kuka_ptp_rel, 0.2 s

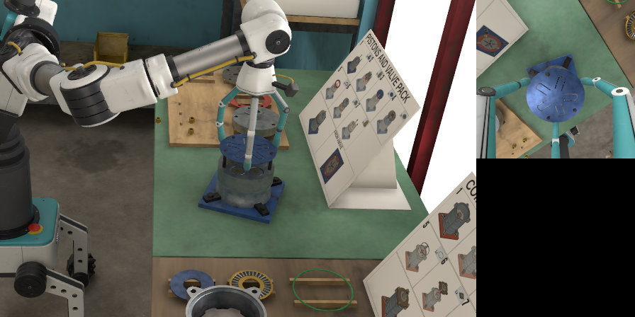R joints 143 64 -102 70 -83 112 -14, 614 -473 124, 0 1 -100, -94 -33 0, 119, tips 0 -66 199, 57 33 200, -58 34 200. Torso joints 120. Base. Camera 353 -1747 908, 16 83 -53, 99 -13 9

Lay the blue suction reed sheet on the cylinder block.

PTP_REL {A1 -0.31, A2 0.33, A3 -0.03, A4 0.49, A5 -0.03, A6 -0.37, A7 0.16}
GRIP(104.2)
